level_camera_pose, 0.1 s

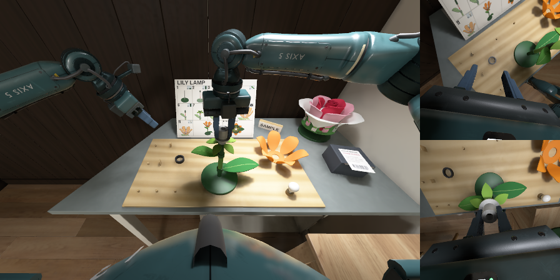R 38 260 322, 0 100 0, 99 0 11, 28. L -205 267 400, 37 88 29, 63 -1 -77, 55. Base. Head 0 42. Camera 512, 0 67 74, 100 0 0
R510565331500600500599500511028 L449567350537588529563499423055 B500500500 E500500

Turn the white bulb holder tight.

R509565331499600500591501458018
